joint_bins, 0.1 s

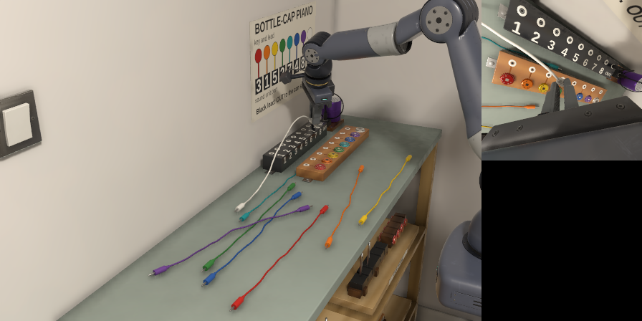R joints 12 34 69 -17 65 -49, 586 -176 953, 16 -31 -94, 65 -69 33, 10. Torso joints 398. Base. Camera 30 1211 1467, 46 -80 -40, -87 -49 -2

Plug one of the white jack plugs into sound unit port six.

137 125 129 138 123 126 0 128 128 128 128
